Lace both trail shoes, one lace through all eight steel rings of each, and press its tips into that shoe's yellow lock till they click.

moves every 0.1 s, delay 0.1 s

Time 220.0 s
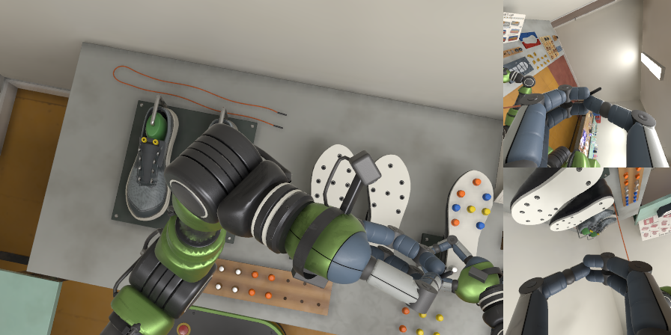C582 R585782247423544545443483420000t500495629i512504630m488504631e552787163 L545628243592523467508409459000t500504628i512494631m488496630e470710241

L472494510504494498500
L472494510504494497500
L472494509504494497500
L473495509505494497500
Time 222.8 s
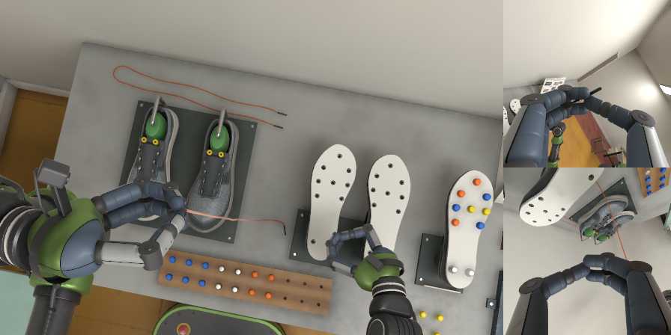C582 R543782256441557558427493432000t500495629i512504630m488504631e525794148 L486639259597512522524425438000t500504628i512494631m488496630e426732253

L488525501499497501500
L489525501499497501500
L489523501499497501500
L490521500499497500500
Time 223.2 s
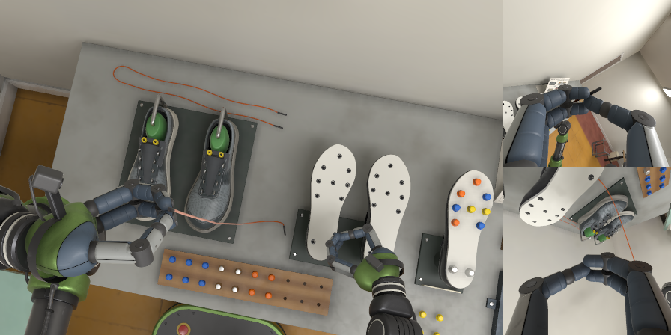C582 R543782256441557558427493432000t500495629i512504630m488504631e525794148 L481648260596513526526424440000t500504628i512494631m488496630e422740250

L492517500
L495511499
hold
hold
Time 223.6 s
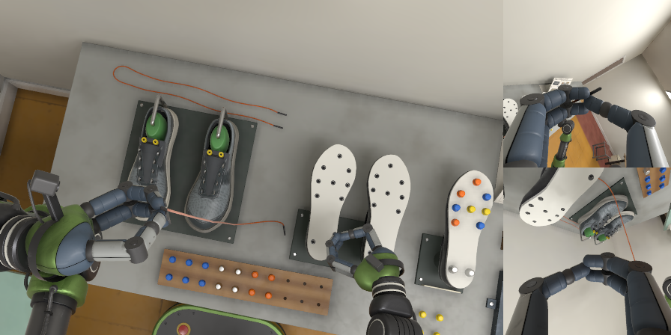C582 R543782256441557558427493432000t500495629i512504630m488504631e525794148 L479653261595513528527424441000t500504628i512494631m488496630e420745247

hold
hold
hold
hold
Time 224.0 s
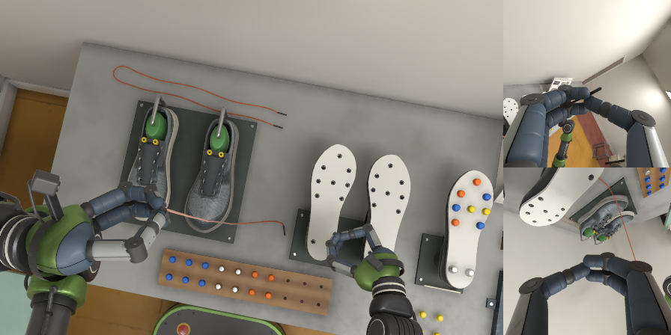C582 R543782256441557558427493432000t500495629i512504630m488504631e525794148 L479653261595513528527424441000t500504628i512494631m488496630e420745247

L500499498
hold
R500500499
hold
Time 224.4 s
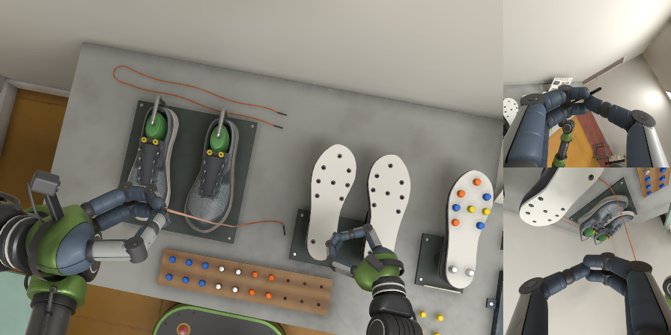C582 R543782256441557558427493432000t500495629i512504630m488504631e525794148 L479653260595513528527424441000t500504628i512494631m488496630e420745247

hold
hold
hold
hold
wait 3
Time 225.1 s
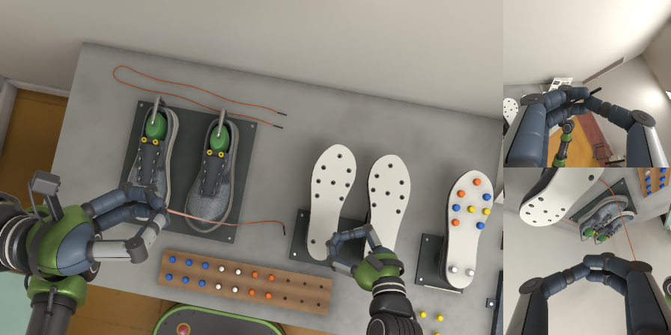C582 R543782256441557558427493432000t500495629i512504630m488504631e525794148 L479653260595513528527424441000t500504628i512494631m488496630e420745247

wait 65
R498501500499501500500t500500499 L492494498502497500500
R497503501498501501500t500498500i500502500m500502500 L483488496505494501500
R496504501t500496500i500505500m500504500 L472480495508491501500
R496504502498501501500t500495500i500506500m500505500 L462475494511488501500
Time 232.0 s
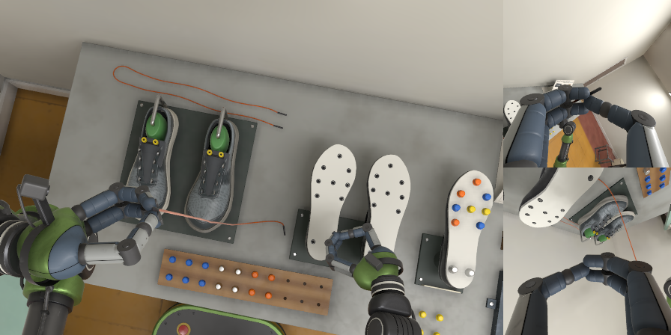C582 R542783256441558557426492433000t500493629i512505630m488505631e525794148 L475650260593512533531427440000t500504628i512494631m488496630e417742249

R496504502498501501500 L450475493512485502500
R496504502498501501500 L440479493513482503500
R496505502498501501500 L433496494510482505500
R495505503498501502500m500501500 L432514495506482507500
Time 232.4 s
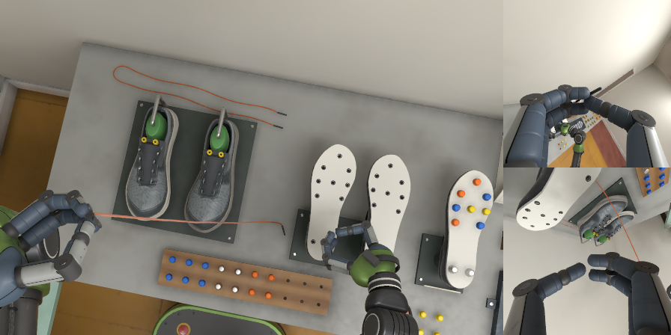C582 R541785257441558556426489434003t500489629i512510630m488509631e525794148 L456643259585510552546437437000t500504628i512494631m488496630e398734251

R495506503497501502500 L435532496500484508500
R495507504497501502500 L440544497497485509500
R495508504497501502500 L446552498494487509500
R495508504497501502500 L452558499492489508500
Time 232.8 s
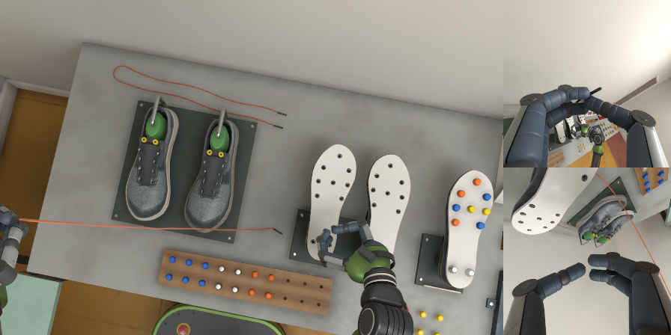C582 R539787259441559555425485435003t500489629i512510630m488510631e526794149 L434657258572518567562441448000t500504628i512494631m488496630e377742240

R495508504497502502500 L461563499490492506500
R495508504497502502500 L469568500488494504500
R495509504496502502500 L479572500486497502500
R494509505496501502500 L486574501483499500500
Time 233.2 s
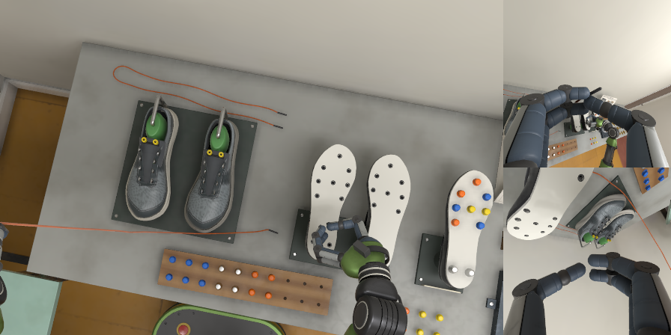C582 R537790261440559554424481438003t500489629i512510630m488510631e526794150 L421680258565530569569439462000t500504628i512494631m488496630e373760225

R494510505496501502500 L493575500481501498500
R493510505496502502500 L499575500480502497500
R493511505496502503500 L508575498481502498500
R493511505496502503500 L519573496484503500500
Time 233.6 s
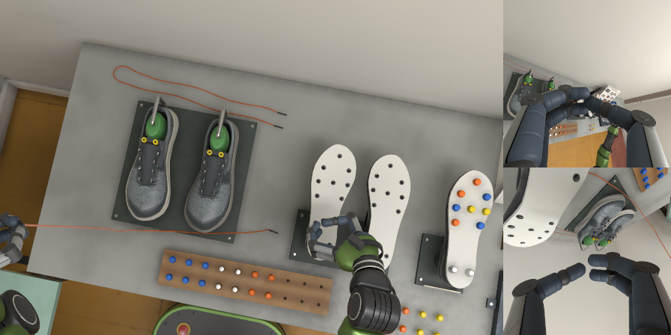C582 R534794263440561552424476440003t500489629i512510630m488510631e526793151 L420707259568542560566429475000t500504628i512494631m488496630e385778208

R493511506496502503500 L531568494487503502500
R493511506495502503500 L541563493490504505500
R493511507495502503500 L548559492491505507500
R492511506495502503500 L551557491491507508500
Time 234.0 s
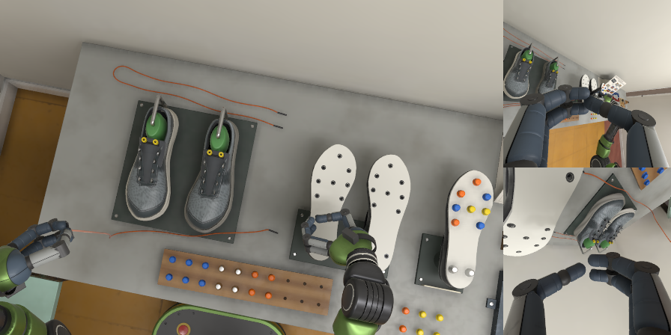C582 R532798265439561550423470444003t500489629i512510630m488510631e526793153 L432730257568553551568429482000t500504628i512494631m488496630e401788194

R493511506496502502500 L552556491491509509500
R493511505496502502500 L552555491491511510500
R492510506496502502500 L552555491492513511500
R493510506496502503500 L552556492492514513500
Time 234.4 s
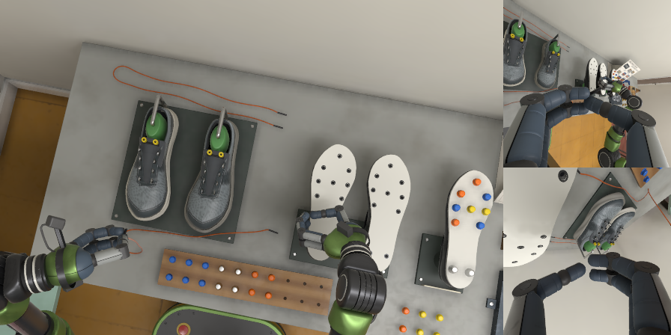C582 R529802267438562548423465447003t500489629i512510630m488510631e526793154 L451750254567565536573435481000t500504628i512494631m488496630e411792184

R493509505496501503500 L551557494494514515500
R494509505497501502500 L550558496497514518500
R494508504497501502500 L546560501502512521500
R494508504497502502500 L542561506507510524500
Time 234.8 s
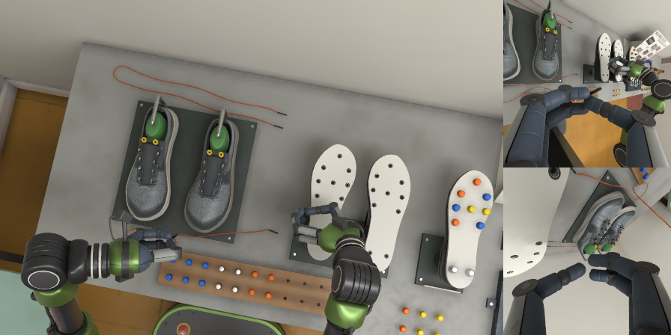C582 R527805269437563546423460450003t500489629i512510630m488510631e527793156 L468770253557579522581449472000t500504628i512494631m488496630e416792181

R494507503497502502500 L536561512512507527500
R494507503497501502500 L531560516516505529500
R495506503497501502500 L526558520519504529500
R495506504497501501500 L524556521521503529500
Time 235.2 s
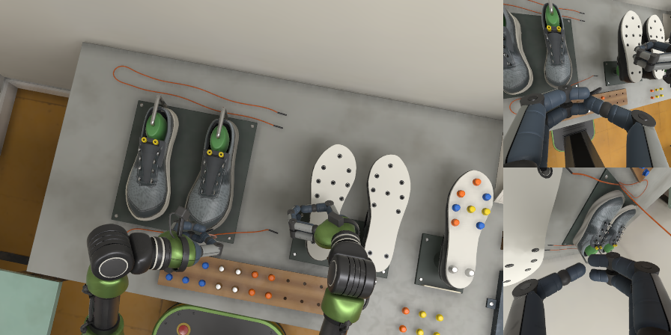C582 R525808271437563545423456453003t500489629i512510630m488510631e527793158 L479792258530590532590484460000t500504628i512494631m488496630e420792180

R496506504497501501500 L522554521521502528500
R496505503498501501500 L520553521521502528500
R496505502498501501500 L511551520519500525500
R496505502498501501500 L500546520515498522500
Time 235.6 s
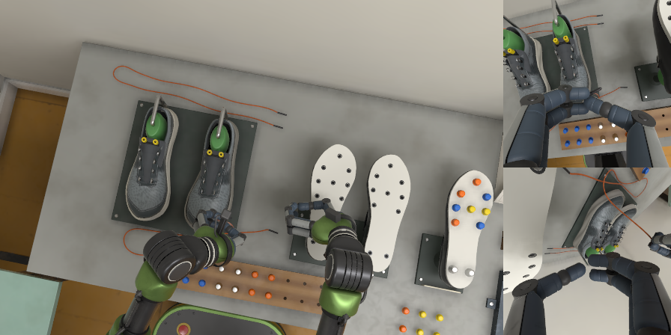C582 R524810272436563544423454455003t500489629i512510630m488510631e527792159 L485811266501586551588523458000t500504628i512495631m488496630e424792179

R496504502 L483537517509495515500
R496503502498501501500 L469527515504493509500
R496503502 L460520512500493505500
R495503502498501501500 L459516512497495504500
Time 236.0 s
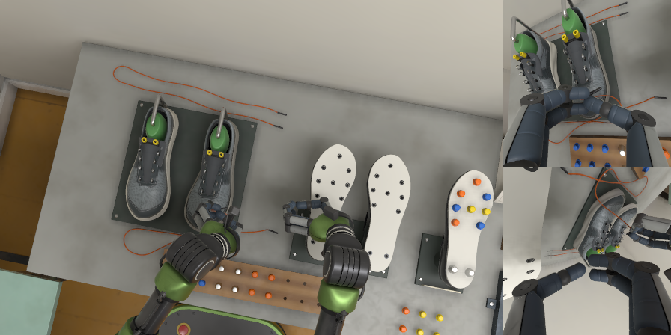C582 R523812273436564543423452457003t500489629i512510630m488510631e527792160 L476822272485581557586539466000t500504628i512495631m488496630e423793177

R491503502 L463515513496502504500
R486503502498501501500 L467516515495509505500
R481503503498501501500 L472517516494517506500
R478503503498502501500 L477516516494520506500
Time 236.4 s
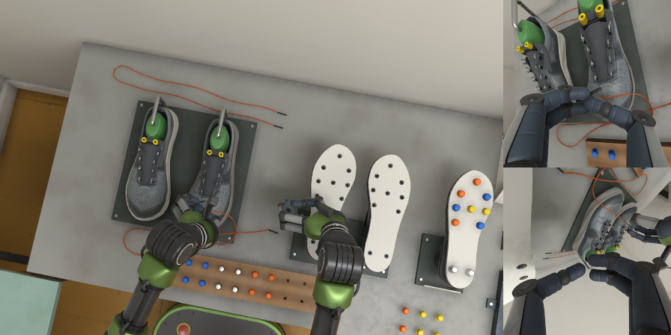C582 R519813274436564542424450459003t500489629i512510630m488510631e526792161 L464828276485583553581541458000t500504628i512495631m488496630e421793178

R484502502 L486510511495515504500
R491500500 L493505505
hold
hold
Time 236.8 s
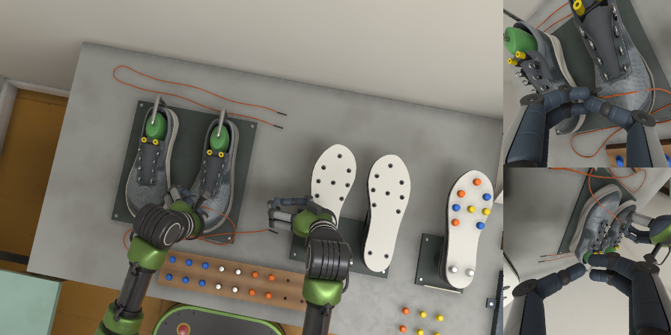C582 R514814275436564543423450461003t500489629i512510630m488510631e526792161 L461831279489585551573542445000t500504628i512495631m488496630e422792182

hold
hold
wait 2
R489501501499501501500 L496505504499506501500
R478502503498502501500 L493511509497511503500
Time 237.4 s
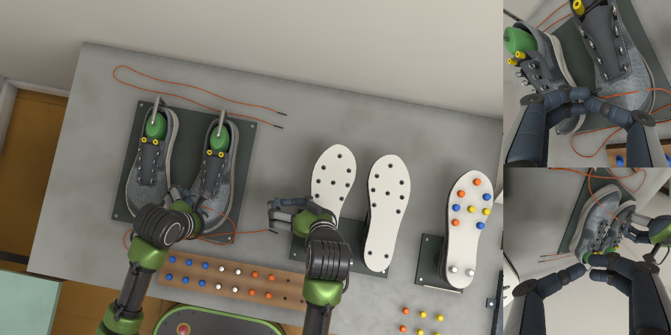C582 R514814275436564543423449461003t500489629i512510630m488510631e525792161 L461831280489585551572542444000t500504628i512495631m488496630e422792182

R470504504497502501500 L492515512497512503500
R469504505497502501500 L495516511497509502500
R472503504497502501500 L498515509499505501500
R476502503498502501500 L501513506
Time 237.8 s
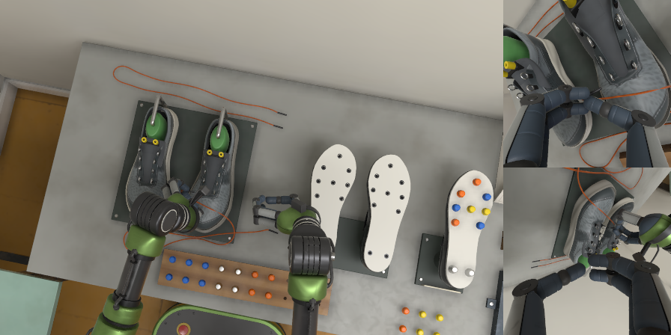C582 R504815276436565542423447465003t500489629i512510630m488510631e524792163 L459837284493587549564542435000t500504628i512495631m488496630e423791187

R479502502498502501500
R483502502 L501503501
R489501501499501500500
hold
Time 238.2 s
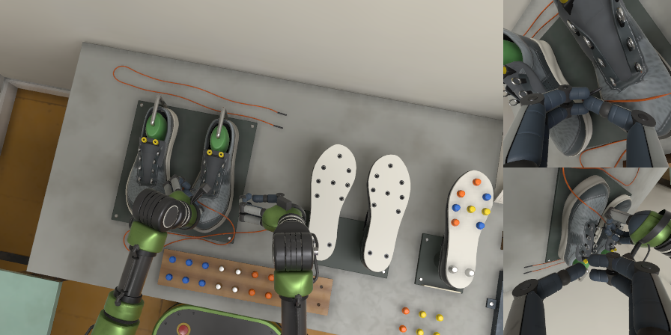C582 R498816277437565542423446467003t500489629i512510630m488510631e522792164 L459839285493587549563542435000t500504628i512495631m488496630e423791187

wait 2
R500499499
L501499499
L505498498499498501500
L509498497498497502500
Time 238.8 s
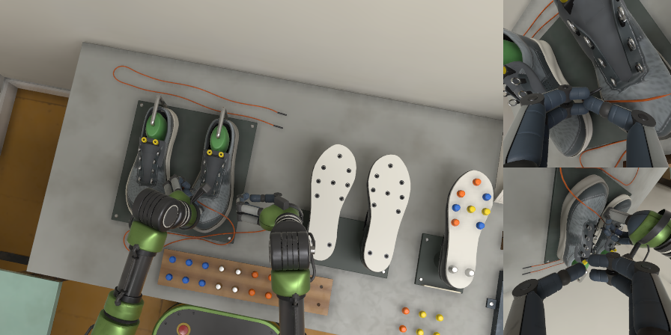C582 R497816277437565542422446468003t500489629i512510630m488510631e522791164 L459839285493587549563542435000t500504628i512495631m488496630e423791188

L510498497498497502500
L509499497
L508499498
L507499498
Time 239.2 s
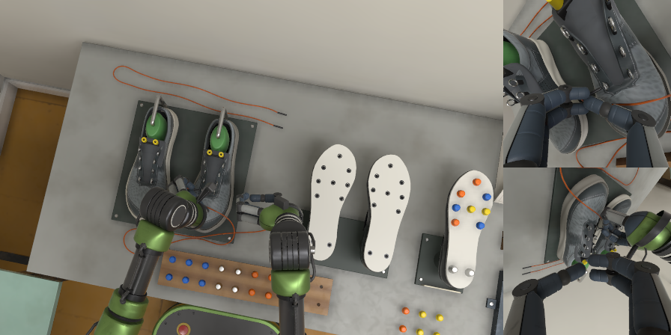C582 R497816277437565542422446468003t500489629i512510630m488510631e522791165 L462839284490588547564542436000t500504628i512495631m488496630e425790189

hold
hold
hold
hold
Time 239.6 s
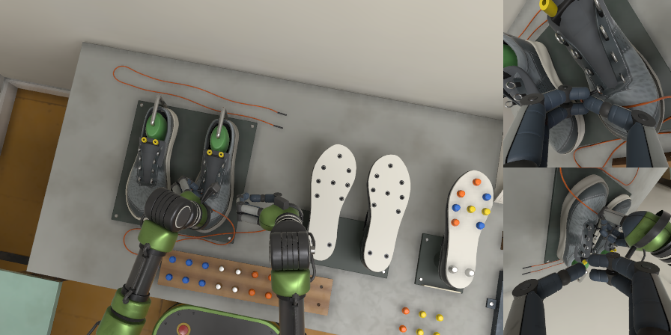C582 R497816277437565542422446468003t500489629i512510630m488510631e522791164 L464839284490588547564542436000t500504628i512495631m488496630e425790189

hold
hold
L501500499500504500500
L503500500500509499500
L504500500500512498500
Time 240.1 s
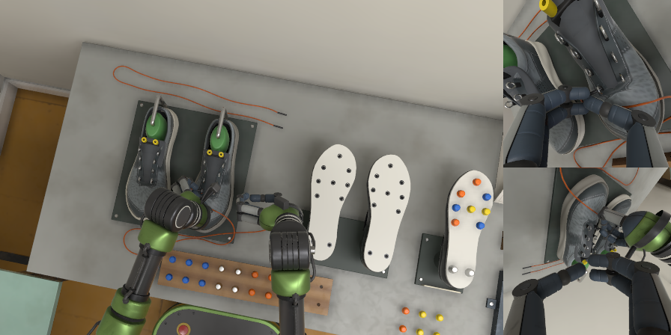C582 R497816277437565542422446468003t500489629i512510630m488510631e522791164 L464839284491588547563542435000t500504628i512495631m488496630e425790189

L505500500500514497500
L505500500500514497500
L504500499500514497500
L503499499500510498500
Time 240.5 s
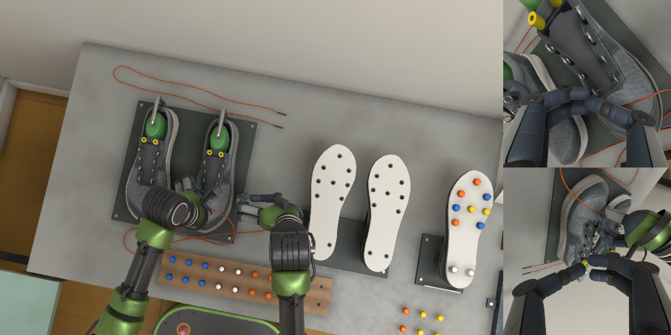C582 R497816277437565542422446468003t500489629i512510630m488510631e522791164 L466839284501588548553540425000t500504628i512495631m488496630e425790190

hold
Lt500501500i500501499m500500499
Lt500504501i500498499m500497500
Lt500506502i500496500m500495501
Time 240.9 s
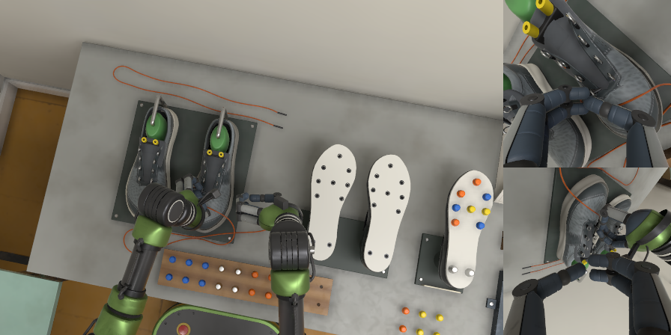C582 R497816277437565542422446468003t500489629i512510630m488510631e522791165 L466839284506588548548539422000t500504628i512494630m488496630e424790191

Lt500506502m500495501
Lt500507503
Lt500507503
Lt500507503
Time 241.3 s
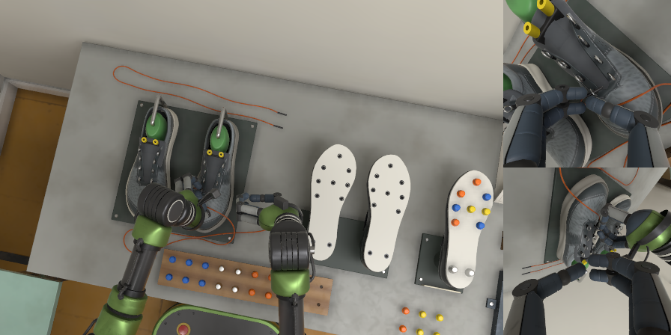C582 R497816277437565542422446467003t500489629i512510630m488510631e522791165 L466839284506588548548539422000t500507628i512491630m488491630e424790191

L502499498t500507503
L501492494
L501485490502502500500t500507504
L500484490512513501500t500504502
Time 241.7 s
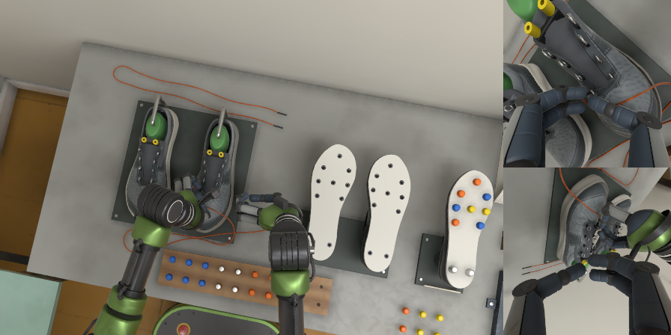C582 R497816277437565542422446468003t500489629i512510630m488510631e522791165 L466838283506588548548539422005t500513630i512491631m488491631e424790189

L500487491522525502500t500499500
L499493493528534504500t500496498
L500497496530539507500
L500499498530541510500t500497499
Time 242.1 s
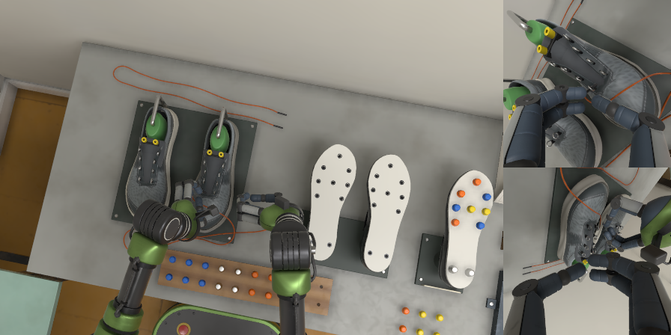C582 R497816277437565542422446468003t500489629i512510630m488510631e522791164 L467833281520575564524559423005t500513630i512491631m488491631e420793178

L500500499529541513500
L501500500527541516500
L501500499526541518500
L501499500525541520500
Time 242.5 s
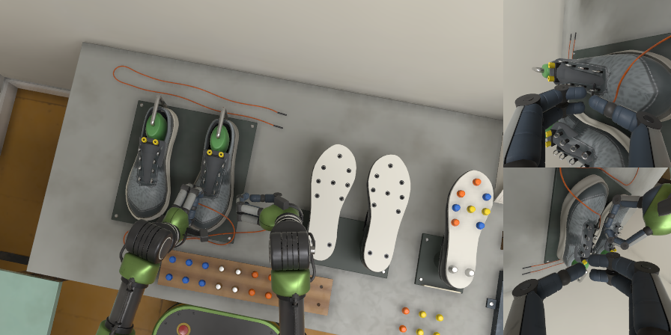C582 R497816277437565542422446468003t500489629i512510630m488510631e522791165 L467833282543557570479582447003t500511630i512491631m488491631e417794170

L500499500524541522500
L501498500523540524500
L501499500522540525500
L502498500522539527500
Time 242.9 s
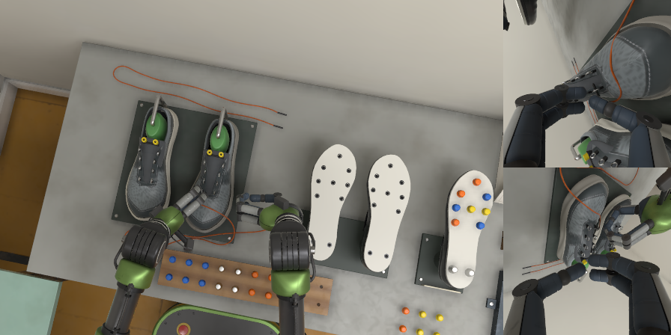C582 R497816277437565542422446468003t500489629i512510630m488510631e522791165 L468833282561552560441580490003t500511630i512491631m488491631e416794169

L502498501521538528500
L502498501521537529500
L503498501520537530500
L503498500519536532500
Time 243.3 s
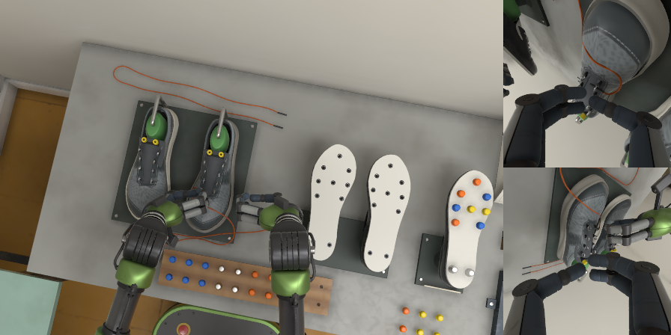C582 R497816277437565542422446468003t500489629i512510630m488510631e522791165 L469832282566561544425553539003t500511630i512491631m488491631e416794169

L503497500518535532500
L504500501516530529500
L506503502513523523500
L505504501508514514500
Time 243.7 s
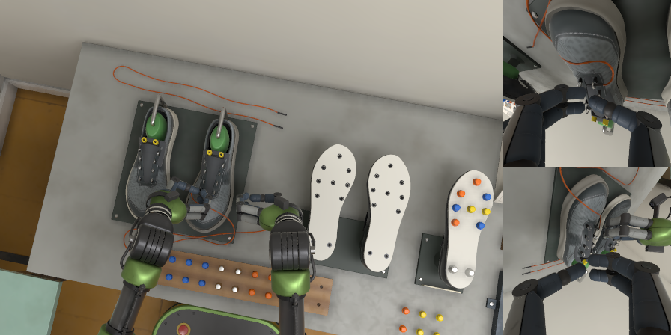C582 R497816277437565542422446468003t500489629i512510630m488510631e522791165 L470833282555576533435515574003t500511630i512491631m488491631e417793171

L503502500
hold
hold
hold
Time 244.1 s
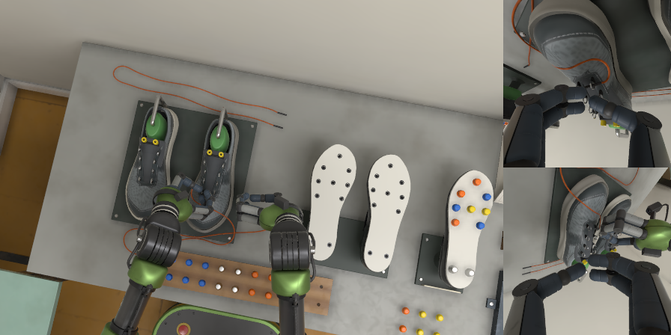C582 R497816277437565542422446468003t500489629i512510630m488510631e522791165 L471834283551579532441506580003t500511630i512491631m488491631e418793172

L500501499506503499500
L500503498511505499500
L500505497515508499500
L500505497517508498500
L501506497517509498500
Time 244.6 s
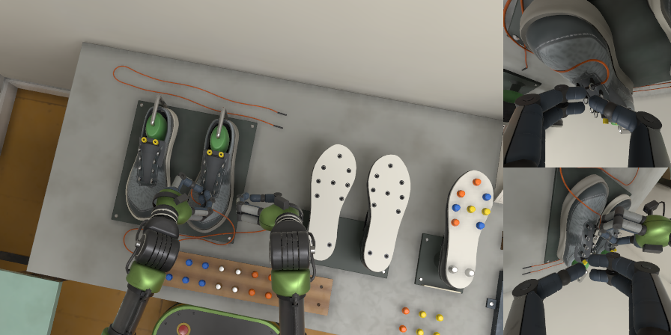C582 R497816277437565542422446468003t500489629i512510630m488510631e522791165 L471835283554575538446496584003t500511630i512491631m488491631e415794166

L502506497516508498500
L504506499511506498500
L505506501507503499500
L504505501
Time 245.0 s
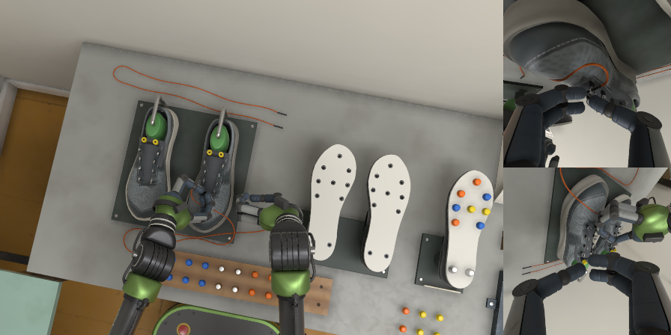C582 R497816277437565542422446468003t500489629i512510630m488510631e522791165 L472837282559567545453483587003t500511630i512491631m488491631e414794163

hold
hold
hold
hold
